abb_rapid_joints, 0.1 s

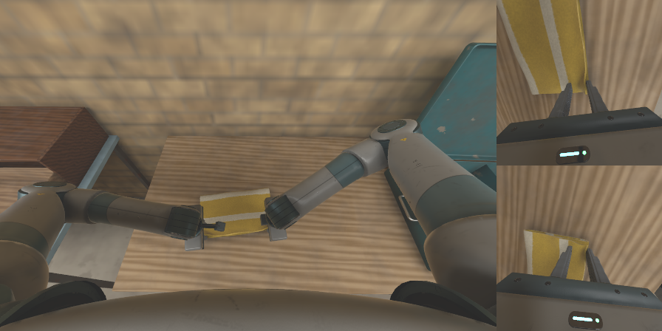R joints 71 22 -123 130 -143 80 26, 371 -80 32, 21 2 -98, -97 -11 -22, 36. L joints 48 41 -100 138 29 -93 16, 343 168 32, 21 3 -98, -97 -11 -21, 36. Torso joints 813. Base. Head 0 54. Camera 128 1 748, 59 0 -81, 0 -100 0
T_ROB_R: MoveAbsJ [70.8,22.1,-123.0,130.4,-142.9,79.5,25.7], vmax, fine, tool0;
T_ROB_R: g_MoveTo 36.2;
T_ROB_L: MoveAbsJ [48.2,40.8,-100.5,137.6,28.9,-93.3,16.4], vmax, fine, tool0;
T_ROB_L: g_MoveTo 35.6;
Set_torso [812.8];
Set_base [0.0,0.0,0.0];
Set_head [0.0,53.9];

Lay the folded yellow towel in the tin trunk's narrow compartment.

T_ROB_R: MoveAbsJ [70.8,22.2,-122.7,130.6,-141.4,78.8,25.3], vmax, fine, tool0;
T_ROB_R: g_MoveTo 40.7;
T_ROB_L: MoveAbsJ [48.2,41.3,-99.9,137.5,31.2,-92.2,16.0], vmax, fine, tool0;
T_ROB_L: g_MoveTo 40.1;
Set_base [-0.1,0.0,0.0];
